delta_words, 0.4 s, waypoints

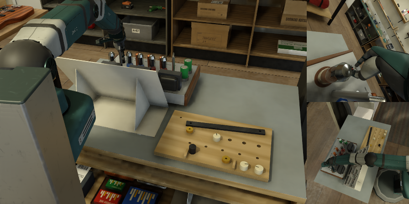R -168 665 1310, 17 98 5, -8 -3 100, 8, tips 15 31 125, 15 63 125, 6 45 71. Base. Camera 767, -2 59 81, 100 3 0

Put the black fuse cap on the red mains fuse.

R up 10 close 1t500500500i499500500m500499503 B500500500
